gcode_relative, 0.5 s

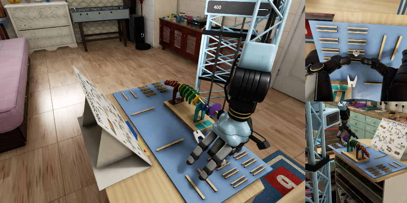R 783 155 846, -1 0 -100, 82 -57 0, 24, tips 0 -25 158, 30 124 157, 0 22 160, -30 125 157. Base. Camera 1263 129 1348, -74 -38 -56, -46 89 -1

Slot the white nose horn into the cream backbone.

G91 G1 X0.4 Y-0.4 Z-7.5 A0.0 B0.0 C0.0 S24.2
